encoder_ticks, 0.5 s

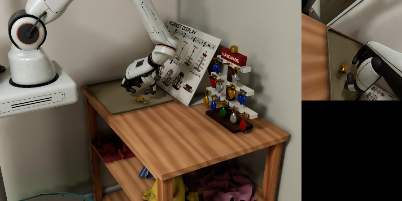R joints 7 45 107 -115 -71 12, 519 94 38, 27 31 -91, -74 68 2, 21, tips 23 37 155, 24 96 156, 9 61 105, -14 57 94, -30 56 85. Torso joints 567. Camera -146 -1335 726, 41 81 -42, 89 -45 -1
2129,2564,3263,743,1236,2188,21,23,37,155,24,96,156,9,61,105,-14,57,94,-30,56,85,567

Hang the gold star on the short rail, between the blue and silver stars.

2125,2609,3243,750,1261,2163,21,23,37,155,24,96,156,9,62,105,-14,58,93,-30,56,85,567
